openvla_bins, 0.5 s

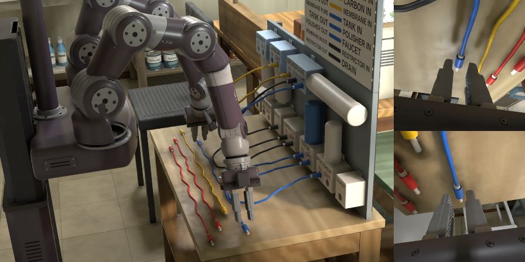R 121 217 1630, 13 99 0, 98 -13 18, 22. L 8 16 2103, -3 68 74, -97 14 -17, 22. Base. Camera 903, -6 -91 -40

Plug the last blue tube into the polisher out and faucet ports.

129 142 134 128 129 127 60 129 141 135 127 129 127 60 128 128 128
